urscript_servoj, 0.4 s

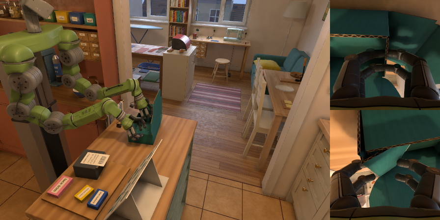R joints -17 -23 65 72 19 -81 -46, 608 -58 66, 70 13 -70, 0 98 19, 47, tips 19 -31 130, 18 32 131, -18 30 130, -18 -30 131. L joints -6 -11 63 64 32 -108 -50, 603 151 44, 45 0 -89, 0 100 0, 0, tips 19 8 130, 18 -6 129, -18 -5 129, -18 5 128. Torso joints 723. Base. Camera 883 -1007 808, -13 85 -51, 98 17 3
servoj([-0.2938, -0.3955, 1.1265, 1.2568, 0.3251, -1.4218, -0.7945]) # right
rq_move(160) # right
set_thumb([0.019, -0.031, 0.130]) # right
set_index([0.018, 0.032, 0.131]) # right
set_middle([-0.018, 0.030, 0.130]) # right
set_ring([-0.018, -0.030, 0.131]) # right
servoj([-0.1130, -0.1996, 1.1072, 1.1099, 0.5501, -1.8837, -0.8655]) # left
rq_move(255) # left
set_thumb([0.019, 0.008, 0.130]) # left
set_index([0.018, -0.006, 0.129]) # left
set_middle([-0.018, -0.005, 0.129]) # left
set_ring([-0.018, 0.005, 0.128]) # left
set_torso([0.723])
set_base([0.000, 0.000, 0.0000])

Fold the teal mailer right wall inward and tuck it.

servoj([-0.3819, -0.3953, 1.0798, 1.2741, 0.0979, -1.3663, -0.7789]) # right
rq_move(171) # right
set_thumb([0.018, -0.029, 0.130]) # right
set_index([0.018, 0.026, 0.129]) # right
set_middle([-0.018, 0.026, 0.129]) # right
set_ring([-0.018, -0.026, 0.129]) # right
servoj([-0.1138, -0.2155, 1.0965, 1.1278, 0.5383, -1.8540, -0.8792]) # left
set_thumb([0.019, -0.009, 0.117]) # left
set_index([0.018, 0.018, 0.110]) # left
set_middle([-0.018, 0.019, 0.110]) # left
set_ring([-0.018, -0.018, 0.111]) # left
set_base([0.000, 0.000, 0.0002])
